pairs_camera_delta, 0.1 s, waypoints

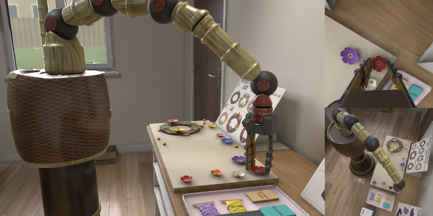R 325 194 902, 2 97 22, 66 15 -73, 47. Base. Camera 445, -2 -97 -22

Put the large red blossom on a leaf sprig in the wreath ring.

position x=-1 y=-41 z=+1 rotation rx=+0.3 ry=+0.0 rz=+0.0 grip=-1 | base forward=+0 left=+0 turn_left=+0.0
